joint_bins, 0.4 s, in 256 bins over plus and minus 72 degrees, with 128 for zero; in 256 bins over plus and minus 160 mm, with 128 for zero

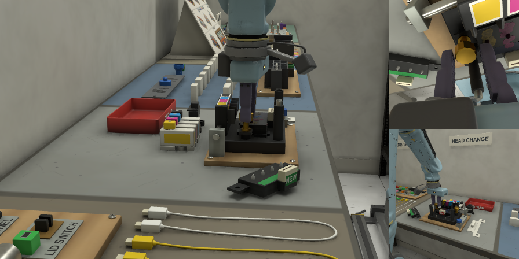R joints -19 13 -6 118 -14 58 5, 446 97 925, 0 0 -100, -15 -99 0, 27. Torso joints 398. Base. Camera 406 961 1141, 13 -95 -27, -99 -14 -1

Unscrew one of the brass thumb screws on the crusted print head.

118 130 114 125 132 129 203 97 128 128 128 128
